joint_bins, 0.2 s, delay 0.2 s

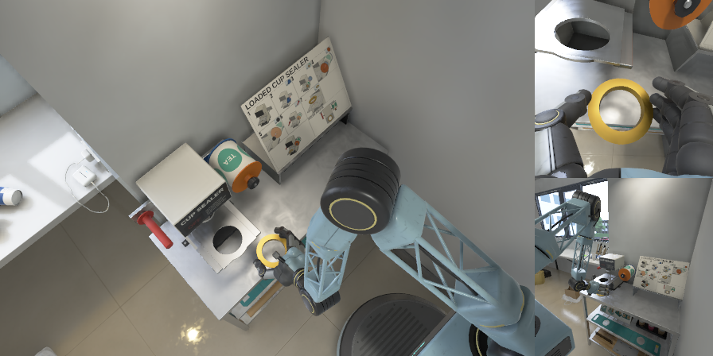R joints -15 54 18 133 34 -66 68, 644 219 106, 81 -3 -59, 7 -99 16, 100, tips 0 -67 175, 30 55 178, 0 56 178, -30 63 178. Torso joints 637. Base. Camera 358 380 1281, 38 -24 -89, -65 -76 -7

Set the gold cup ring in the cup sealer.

121 118 134 123 149 133 118 162 128 128 128 128 128 128 128 128 128 128 128 128 128 128 128 128
